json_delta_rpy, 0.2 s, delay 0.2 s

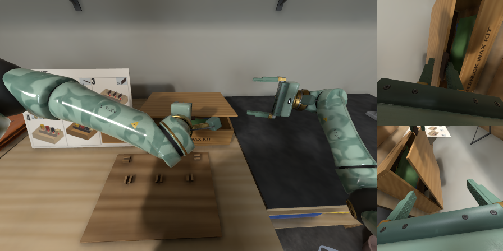R 647 -235 188, 35 93 -12, 29 1 96, 110. L 564 7 164, 90 -13 -42, -42 5 -91, 26. Base. Head 0 42. Camera 215 0 436, 74 0 -67, 0 -100 0

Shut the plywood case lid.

{"left": {"position": {"x": -0.2, "y": 0.5, "z": -3.0}, "grip": 0.23}}
